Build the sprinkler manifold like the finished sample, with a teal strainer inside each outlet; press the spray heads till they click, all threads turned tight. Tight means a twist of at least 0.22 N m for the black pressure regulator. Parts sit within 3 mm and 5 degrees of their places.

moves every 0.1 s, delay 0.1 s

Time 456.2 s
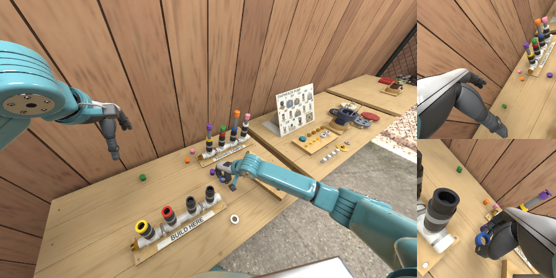C544 R517651338500600500437500578028t515524624i521567625m504568625e592594279 L439567318499600500516500401096t515512623i521394624m504394625e384554269

hold
R500494500
R499487499
R496475496
R491466492
R484462485
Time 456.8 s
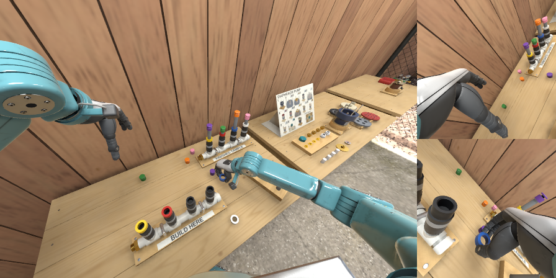C544 R516646338500600500437500578028t515524624i521567625m504568625e593593280 L439567318499600500516500401096t515512623i521394624m504394625e384554269

R477464478
R471470473
R467476470
R464481468
R463485466500499500500
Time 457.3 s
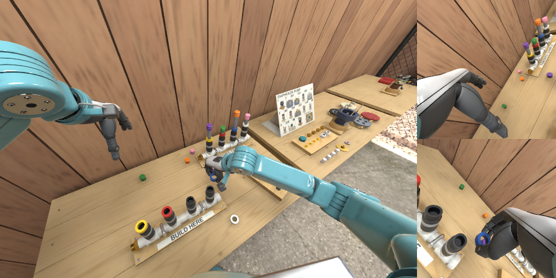C544 R503628326500600500437500578028t515524624i521567625m504568625e587594284 L439567318499600500516500401096t515512623i521394624m504394625e384554269

R463490466e466509505
R464495467
R470505472
R478513479
R488517488
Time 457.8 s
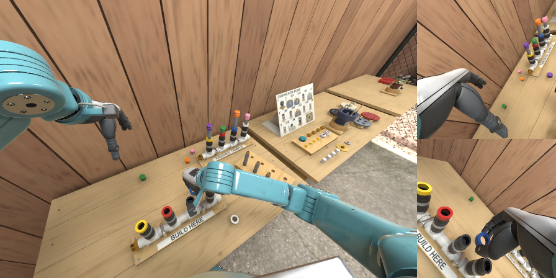C544 R484624309500600500437500578028t515524624i521567625m504568625e569600285 L439567318499600500516500401096t515512623i521394624m504394625e384554269

R496515496
R499508499
R500503500
hold
hold
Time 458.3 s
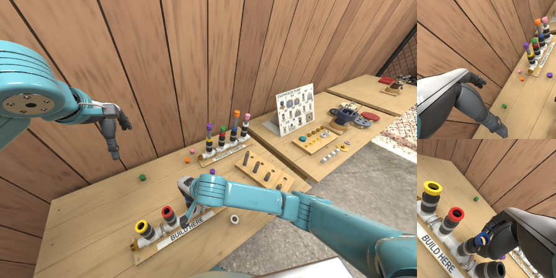C544 R481630306500600500437500578028t515524624i521567625m504568625e567602282 L439567318499600500516500401096t515512623i521394624m504394625e384554269

hold
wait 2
R500505500500500499500
R500509500
R499509500
R500506501
